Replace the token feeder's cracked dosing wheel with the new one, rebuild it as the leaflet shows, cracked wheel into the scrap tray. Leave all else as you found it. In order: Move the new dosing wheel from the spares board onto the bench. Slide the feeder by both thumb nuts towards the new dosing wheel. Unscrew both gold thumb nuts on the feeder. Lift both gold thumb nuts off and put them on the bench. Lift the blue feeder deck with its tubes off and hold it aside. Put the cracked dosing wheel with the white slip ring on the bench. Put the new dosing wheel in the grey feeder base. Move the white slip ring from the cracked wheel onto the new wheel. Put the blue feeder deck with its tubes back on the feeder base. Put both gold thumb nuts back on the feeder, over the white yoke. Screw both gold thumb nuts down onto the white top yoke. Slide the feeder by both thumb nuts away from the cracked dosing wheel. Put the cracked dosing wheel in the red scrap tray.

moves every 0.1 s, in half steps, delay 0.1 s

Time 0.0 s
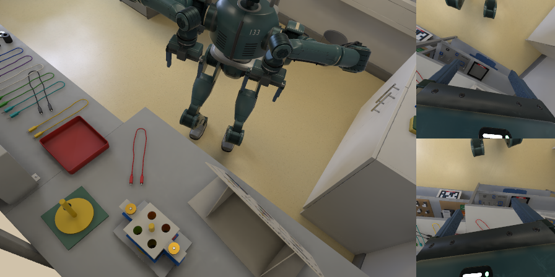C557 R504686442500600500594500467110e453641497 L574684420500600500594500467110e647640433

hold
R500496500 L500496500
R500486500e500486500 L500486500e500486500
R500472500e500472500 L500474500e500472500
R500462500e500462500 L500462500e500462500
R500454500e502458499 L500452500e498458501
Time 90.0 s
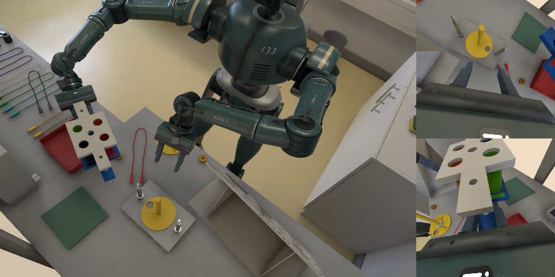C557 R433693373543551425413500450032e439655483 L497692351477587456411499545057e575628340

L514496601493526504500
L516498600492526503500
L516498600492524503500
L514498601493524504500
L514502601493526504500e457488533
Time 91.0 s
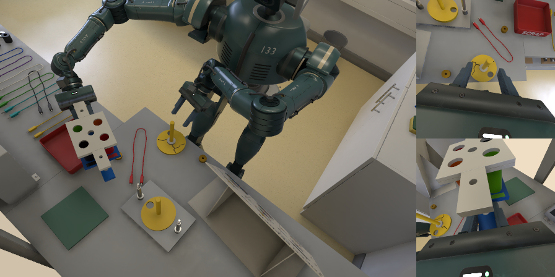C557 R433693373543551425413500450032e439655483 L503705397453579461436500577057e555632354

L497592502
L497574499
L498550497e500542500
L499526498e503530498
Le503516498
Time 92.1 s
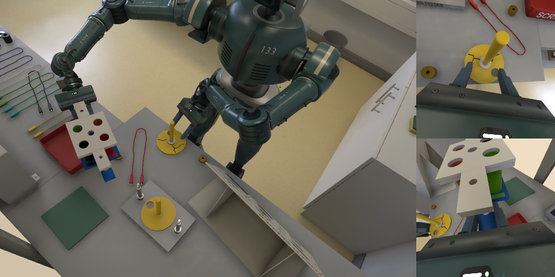C557 R433693373543551425413500450032e439655483 L502723397452579461437500577057e553645356

L481526486e503524501
L481526486e509538496
L485522488e509532496
L489518491e504518499
L492518491
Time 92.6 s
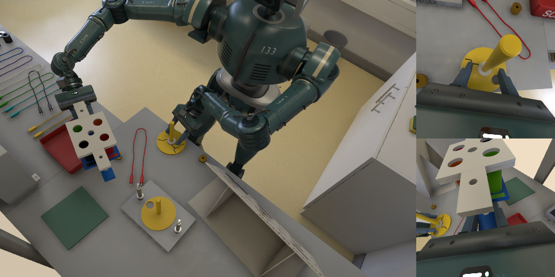C557 R433693373543551425413500450032e439655483 L498730393453579461437500577057e554652355

L493518493
hold
L497502499
L500500500500500500471
hold
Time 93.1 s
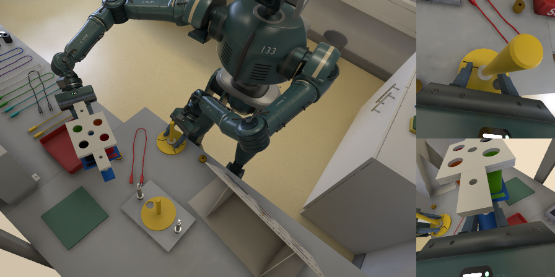C557 R433693373543551425413500450032e439655483 L496733392453579461437500577057e554653355

hold
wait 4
L500500500500500500492
hold
hold
hold
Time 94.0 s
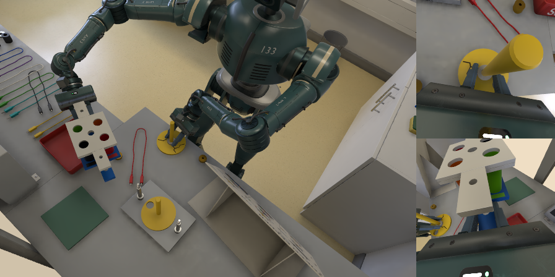C557 R433693373543551425413500450032e439655483 L496733392453579461437500577033e555653355

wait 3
L501486502
L501472502
L500460500
L500450500
L500438500
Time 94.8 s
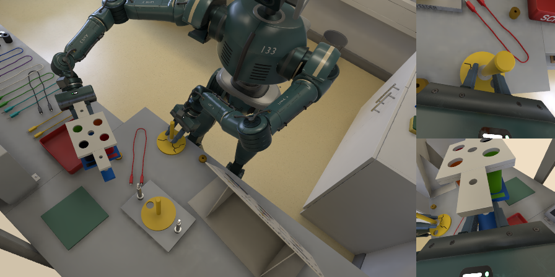C557 R433693373543551425413500450032e439655483 L496724392453579461437500577033e555648354

L500430500
L498424501
L500424500
L501424502
L500426500
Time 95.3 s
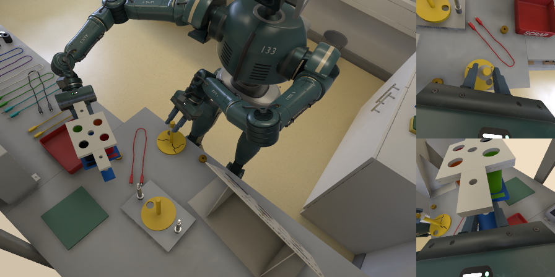C557 R433693373543551425413500450032e439655483 L496706392453579461436500577033e557639351

L499428491498498501500
L499434477498494501500
L497456449500484500500
L496480421500474500500
L493496411500472500500
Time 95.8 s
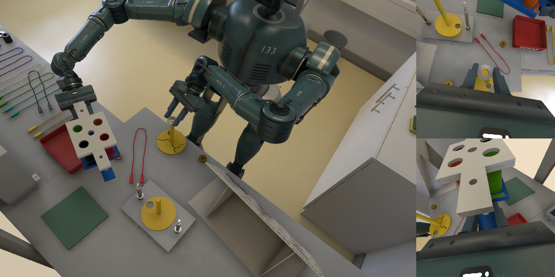C557 R433693373543551425413500450032e439655483 L496690382458579456428500569033e563629347

L495504410500470500500
L495506410500470500500
L497504408500470500500
L497504408500472500500
L495504410498472501500
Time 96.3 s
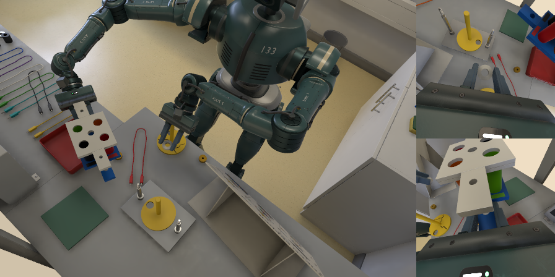C557 R433693373543551425413500450032e439655483 L494691357472579446412500547033e569631342

L496504411498470501500
L496504411500470500500
L496504411500472500500
L497504416500472500500
L498504432500478500500e495500503
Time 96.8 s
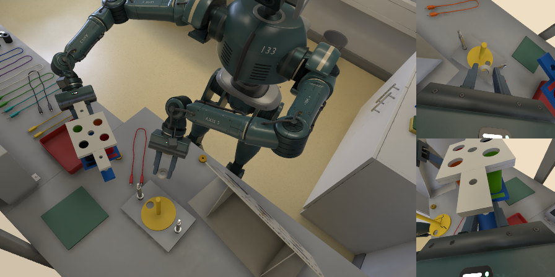C557 R433693373543551425413500450032e439655483 L493693332488579440402501521033e570634341

L500502452498484501500e495500503
L501500476498492501500
hold
L500498500
hold
hold
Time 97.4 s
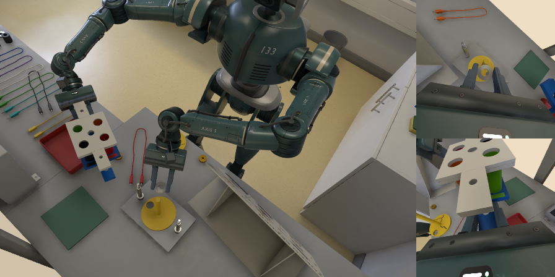C557 R433693373543551425413500450032e439655483 L493693326492579439401500514033e570634342

L498500501e491474508
Le487448516
L499498503e486438522
Le484438527
L501500502e482442531
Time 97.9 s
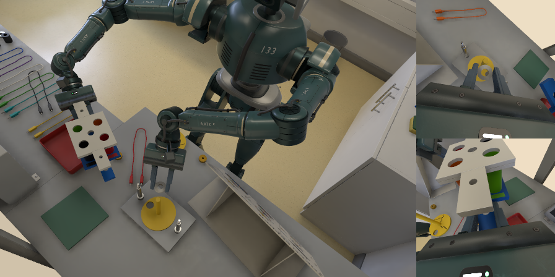C557 R433693373543551425413500450032e439655483 L493693326492579439401500514033e566621346

L499500503e480448535
Le479448540
Le481456539
hold
hold
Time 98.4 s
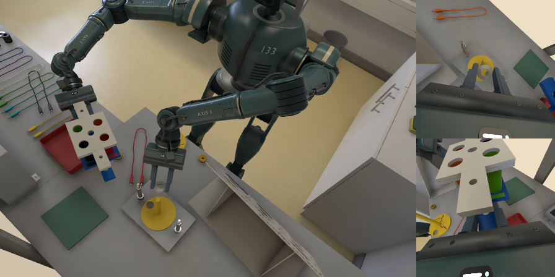C557 R433693373543551425413500450032e439655483 L493693326492579439401500513033e562610355

hold
hold
hold
L498500482
L498500465e512522478
L498504461e516532470
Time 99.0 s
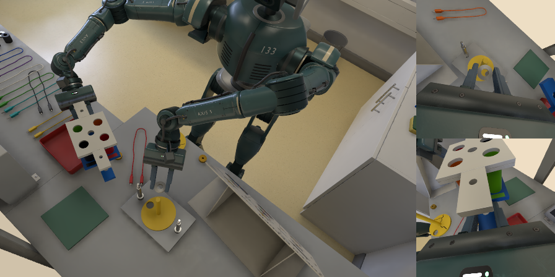C557 R433693373543551425413500450032e439655483 L493693323492579439401501513033e563612353

L497506466e514532474
L498510479e508528483
L502514492e504522488
L502516499e503520491
L500514500e502520492
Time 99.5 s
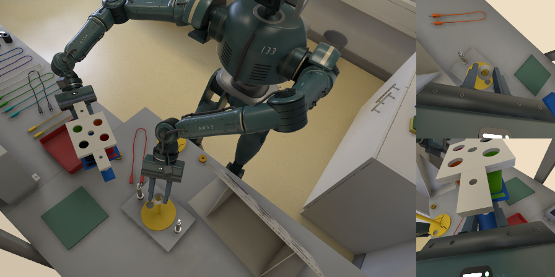C557 R433693373543551425413500450032e439655483 L492696317492579439401501514033e565620348

L500510500e501514494
Le499506498
hold
hold
L500510500
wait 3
L498508501
hold
L501508502
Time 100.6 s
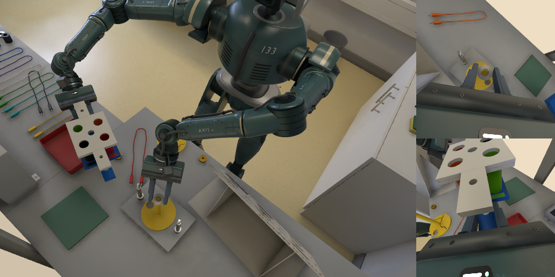C557 R433693373543551425413500450032e439655483 L492697317492579439401500513033e565621348

L504508502
R500498500
L506510501502500499500
L503508498
L501506497
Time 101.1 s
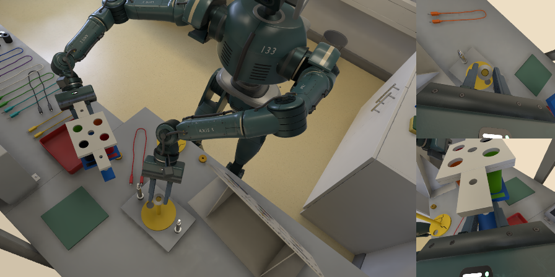C557 R433693373543551425413500450032e439655483 L493698318492579439401500514033e565621347

L500502500
L500504500
L500508500
L500510500
L500512500
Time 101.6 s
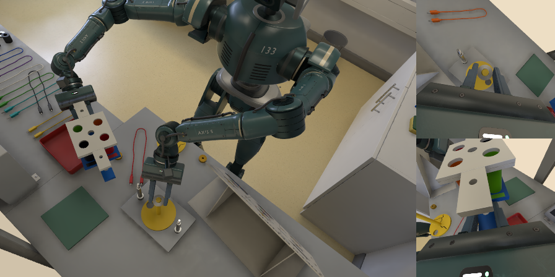C557 R433693373543551425413500450032e439655483 L493699318492579439401500514033e565622347

L502512499
L502512499
L500512500
L500510500
L500510500
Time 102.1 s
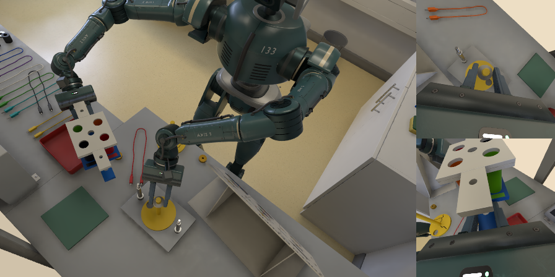C557 R433693373543551425413500450032e439655483 L493703318492579439401500514033e564624347

L500510500
L500512500
L502512499
L502512499
L502512499
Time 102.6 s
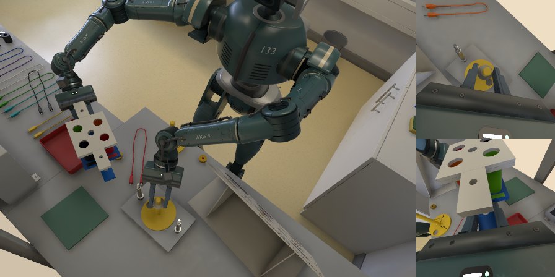C557 R433693374543551425413500450032e439655483 L492706318492579439401500514033e563626347

L500510500
L500510500500498500500
L500510500
L500512500
L502512499
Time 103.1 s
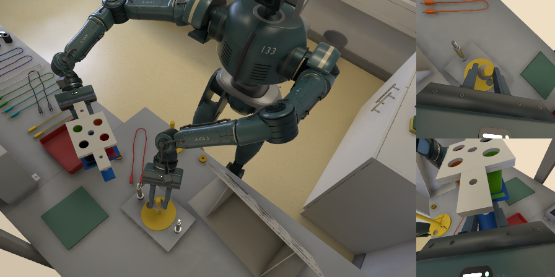C557 R433693374543551425413500450032e439655483 L492709318492579439401500513033e563629347

L502512499
L500510500
L500510500
L500510500
L500510500
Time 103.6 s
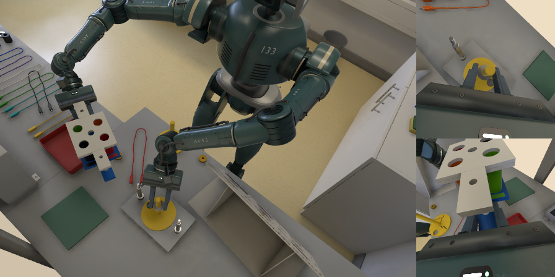C557 R433693373543551425413500450032e439655483 L492712318492579439401500513033e562630348

L500510500
L500512500
L500512500
L500512500
L500510500
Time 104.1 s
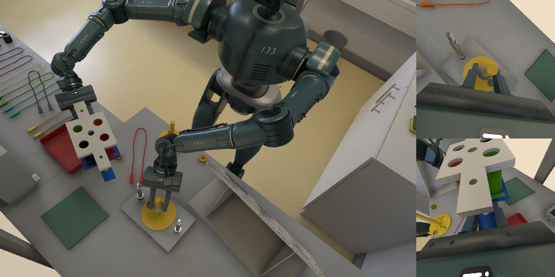C557 R433693373543551425413500450032e439655483 L492715318492579439401500513033e562633348

L501510502
L503512501
L500512500
L500508500
hold
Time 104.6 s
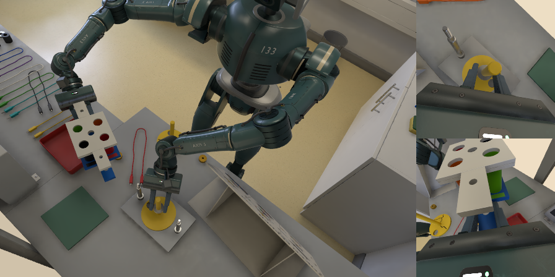C557 R433693373543551425413500450032e439655483 L492718318492579439401500513033e561635348

hold
L500500500
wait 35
L502514499e504520495
L502530499e504534495
L502542499e499538498
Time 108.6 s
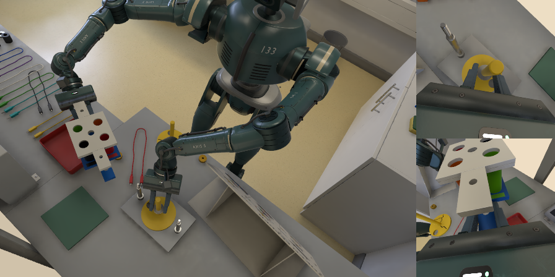C557 R433693373543551425413500450032e439655483 L492721318492579439401500513033e561638347

L502540499500500500500
L502530499
L502520499e500524500
L502514499e503524498
L502512499e503522498
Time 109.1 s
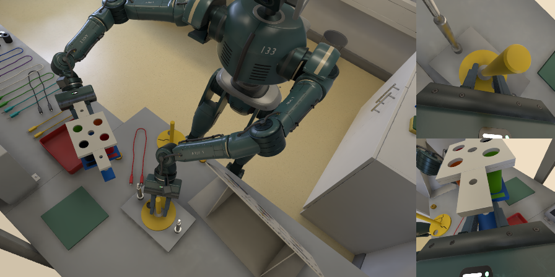C557 R433693374543551425413500450032e439655483 L492728318492579440401500513033e561644348

L502508499
L502504499500500500523
hold
L502500499
hold
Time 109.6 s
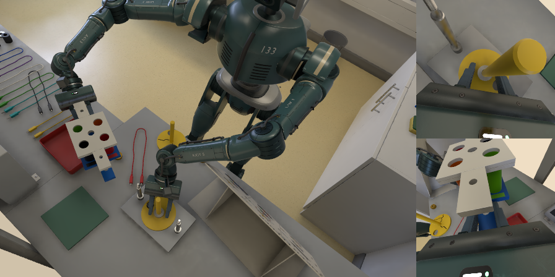C557 R433693373543551425413500450032e439655483 L493729318492579440401500513054e562647347

hold
hold
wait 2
L499482510
L503462522
L506438534
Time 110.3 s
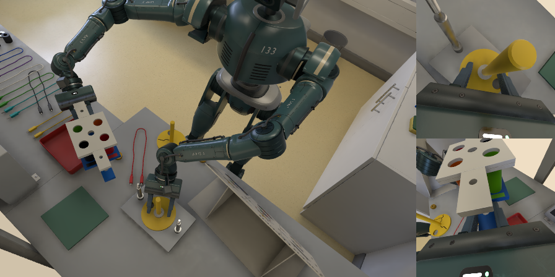C557 R433693373543551425413500450032e439655483 L493727319492579440401500513056e562646347

L507422543
L510412544e513436494
L513410544500498500500e515432497
L513418542502490506500
L512434536503480515500
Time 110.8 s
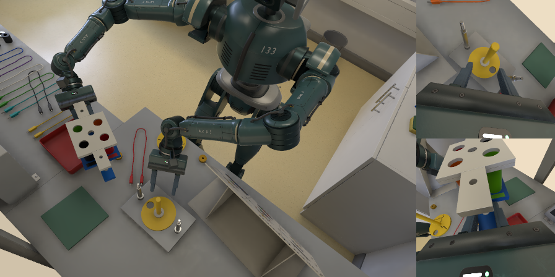C557 R433693373543551425413500450032e439655483 L495705331491579439401498512056e565631345

L511458527503464529500
L510478522503448544500
L509490521505434554500
R502498499 L509496518506426563500
R514498488497496499500 L509498518505424566500e506516494
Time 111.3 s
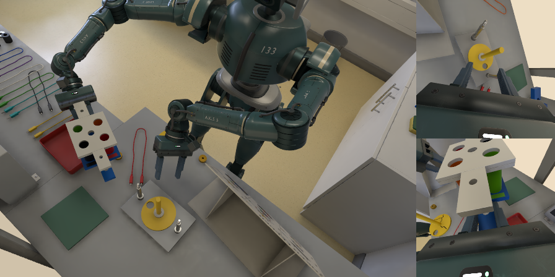C557 R433693373543551425413500450032e439655483 L498697338488576437419456462056e569629343

R528498474499494498500 L511498519505424566500
R544498461499490498500 L511498519505424566500
R554500452497486499500 L509500518507424565540
R560500446497486499500 L508504516508426567540
R559498444497486499500 L507508514508428569540
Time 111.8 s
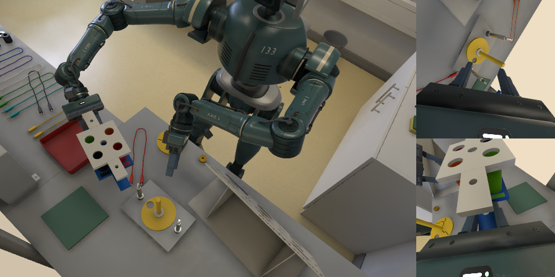C557 R445694362550551430419500442032e439658473 L501697343487572432499431428067e569637342

R560498446497486499500 L508510512507430572537
R561502447499486498500 L508512512508430574500
R560500446499486498500 L506512513508430574500e502552503
R560498446497486499500 L506510513507432572500e500550507
R560498446496486498500 L506510513507438565500e500546507
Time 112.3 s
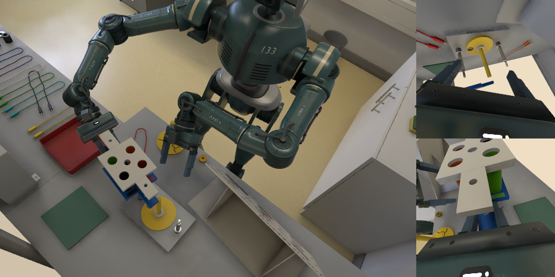C557 R460694349558551437427500432032e440660459 L502699346485567427575460448104e570649341

R561500447498486497500 L507510510506446556500
R558500447499486498500 L504506507504460543500
R556500451497486499500 L503504505503474529500
R546498460497490499500 L501504502502486513500
R532498472499492498500 L500500500501496504500
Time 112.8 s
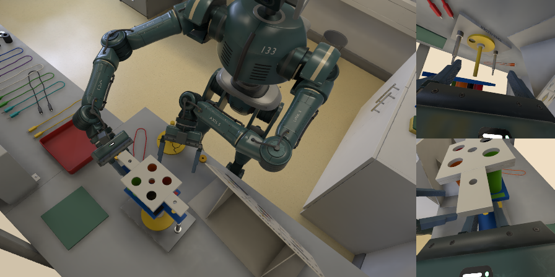C557 R476695335567551445437500423032e446662441 L504701348486564425598499481104e571659343

R514498486
hold
hold
hold
hold
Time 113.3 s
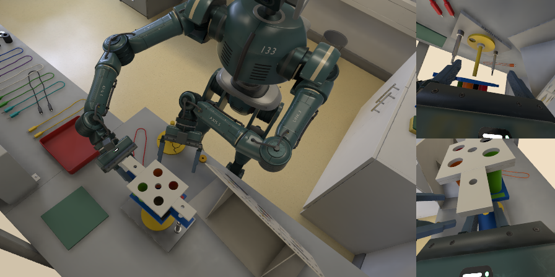C557 R479695332568551447438500421032e448662436 L503701348486564425598500482104e571660344

hold
R500502500498500497500
R499506498496500498500
R499508498
R499508498
R500508500
R500508500
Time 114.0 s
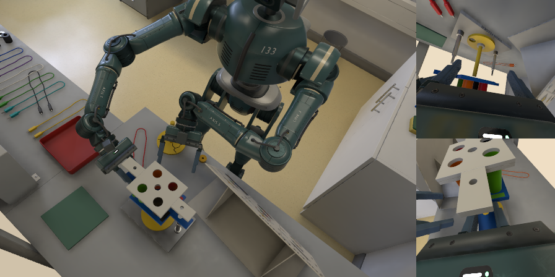C557 R478697332568550446438499421032e449663436 L503701348486564425598500482104e571660344

R500508500
R500508500
R500508500
R501510502
R501510502
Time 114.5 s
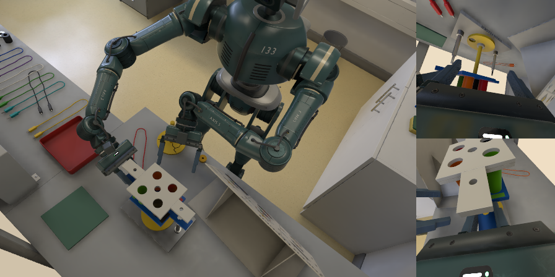C557 R478700332568550446438499421032e450665436 L503701348486564425598500482104e571660344

R500510500
R500508500
R500508500
R500508500
R500508500
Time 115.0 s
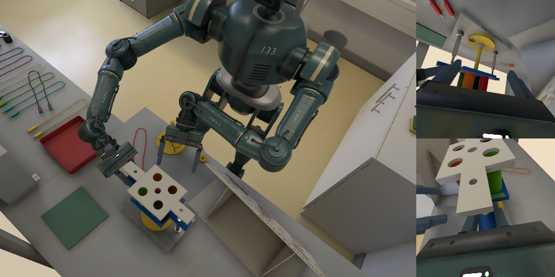C557 R478703332568550446439499421032e450667435 L503701348486564425598500482104e571660344

R500508500498502497500
R500508500
R500510500499500498500
R500508500
R501508502
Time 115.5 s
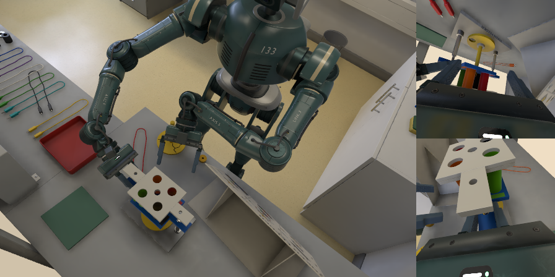C557 R478706332568550446438499421032e451668435 L503701348486564425598500482104e571660344

R501508502
R500510500
R500508500
hold
hold
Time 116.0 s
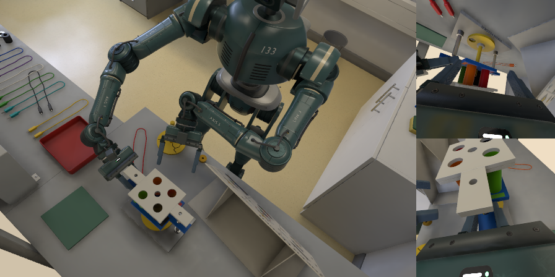C557 R478709332568550446438499421032e452669435 L503701348486564425598500482104e571660344

R500498500
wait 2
R502502499
R502506499
R501508502
R500508500
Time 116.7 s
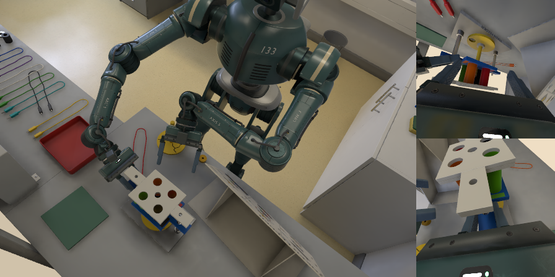C557 R479710332568550446438500421032e452670435 L503701348486564425598500482104e571660344

R500508500
R500508500
R500510500
R500508500e500498493
R500504500e498494497
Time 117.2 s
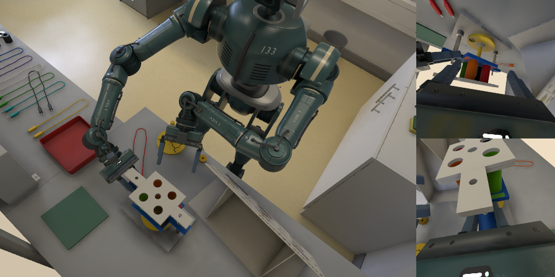C557 R479714332568550446438500421032e453671434 L503701348486564425598500482104e571660344

R500498500499500498500e499498498
Re500502500
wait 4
R500496500
hold
hold
R500498500
R500506500
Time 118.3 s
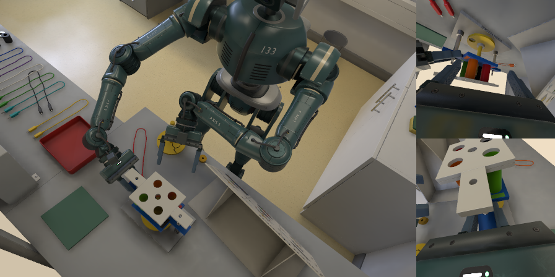C557 R479714332568550446438500421032e453670434 L503701348486564425598500482104e571660344

R500516500
R500524500
R500522500
R498522501
R498522501
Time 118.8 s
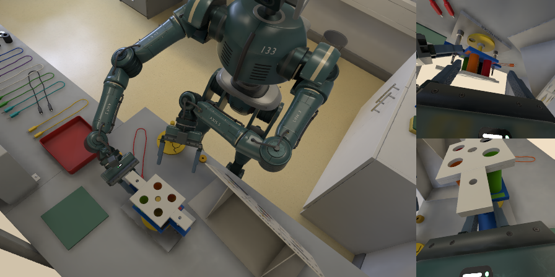C557 R479719332568550446438500421032e454672433 L503701348486564425598500482104e571660344

R500522500
R499522498
R499522498
R499520498
R499518498
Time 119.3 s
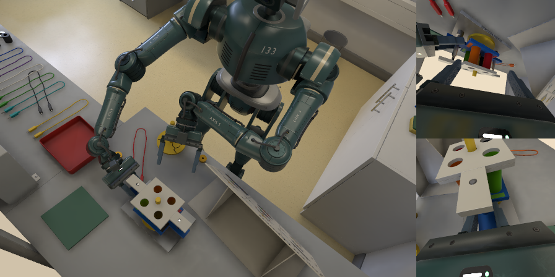C557 R479726332568550447439500421032e458676431 L504701348486564425598500482104e571660344

R499516498
R497514499
R497510499
hold
R499500498500500500522
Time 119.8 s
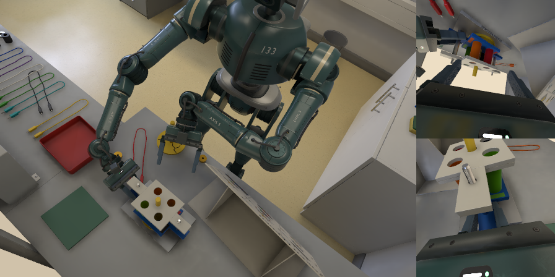C557 R479729332568550447439500421032e459677430 L504701348486564425598500482104e571660344

hold
hold
hold
hold
hold
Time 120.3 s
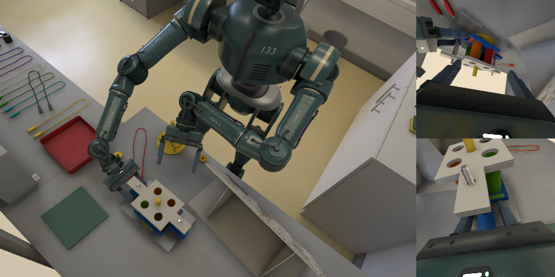C557 R478729332568550447439500421054e460677429 L503701348486564425598500482104e571660344

hold
hold
hold
R500502500
hold
R501502502
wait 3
